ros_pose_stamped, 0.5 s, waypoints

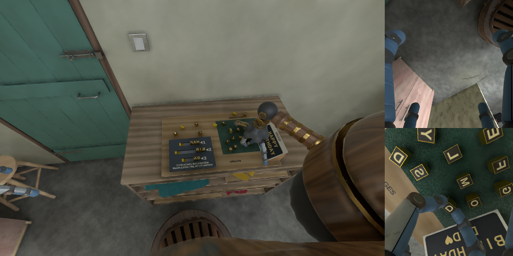R 450 -462 40, 0 0 -100, 14 -99 0, 18, tips 0 -18 179, 140 0 162, 0 20 179, -140 0 162. L 365 554 300, 0 0 -100, 0 -100 0, 195, tips 0 110 179, 110 0 179, 0 -110 179, -110 0 179. Base. Head -16 55. Camera 102 -20 847, 55 -16 -82, -28 -96 0
right_pose: {position: {x: 0.4501, y: -0.4618, z: 0.0395}, orientation: {x: 0.998, y: 0.070, z: 0.000, w: 0.001}}
right_gripper: {position: 0.0182}
right_thumb: {thumb_x: 0.0000, thumb_y: -0.0178, thumb_z: 0.1789}
right_index: {index_x: 0.1402, index_y: 0.0000, index_z: 0.1621}
right_middle: {middle_x: 0.0003, middle_y: 0.0200, middle_z: 0.1789}
right_ring: {ring_x: -0.1404, ring_y: 0.0000, ring_z: 0.1622}
left_pose: {position: {x: 0.3652, y: 0.5544, z: 0.3002}, orientation: {x: 1.000, y: 0.000, z: -0.001, w: 0.001}}
left_gripper: {position: 0.1954}
left_thumb: {thumb_x: 0.0000, thumb_y: 0.1098, thumb_z: 0.1788}
left_index: {index_x: 0.1098, index_y: 0.0000, index_z: 0.1788}
left_middle: {middle_x: 0.0000, middle_y: -0.1098, middle_z: 0.1788}
left_ring: {ring_x: -0.1098, ring_y: 0.0000, ring_z: 0.1788}
base: {forward: 0.0000, left: 0.0000, turn_left: 0.000}
head: {pan: -0.282, tilt: 0.960}

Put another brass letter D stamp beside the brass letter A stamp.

right_pose: {position: {x: 0.4503, y: -0.4313, z: 0.0820}, orientation: {x: 0.989, y: 0.146, z: 0.000, w: 0.001}}
right_gripper: {position: 0.0033}
right_thumb: {thumb_x: 0.0000, thumb_y: -0.0139, thumb_z: 0.1769}
right_index: {index_x: 0.1306, index_y: 0.0000, index_z: 0.1685}
right_middle: {middle_x: 0.0003, middle_y: 0.0131, middle_z: 0.1760}
right_ring: {ring_x: -0.1298, ring_y: 0.0000, ring_z: 0.1695}
left_pose: {position: {x: 0.3649, y: 0.5544, z: 0.3004}, orientation: {x: 1.000, y: 0.000, z: -0.001, w: 0.000}}
base: {forward: -0.0004, left: 0.0002, turn_left: 0.000}
head: {pan: -0.280, tilt: 0.959}
